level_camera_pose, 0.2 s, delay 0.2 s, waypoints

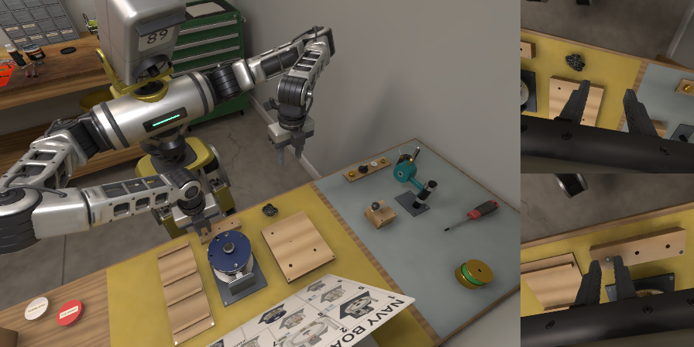R -195 648 363, 0 100 0, 90 0 43, 18. L 61 506 507, 0 100 1, 90 -1 43, 46. Base. Camera 692, -3 75 66, 100 5 0
R451662341500600500590500543018 L515627377500600501590499543046 B500500500

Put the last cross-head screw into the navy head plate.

R451665341500600500590500543018 L515627377500600501590499543047
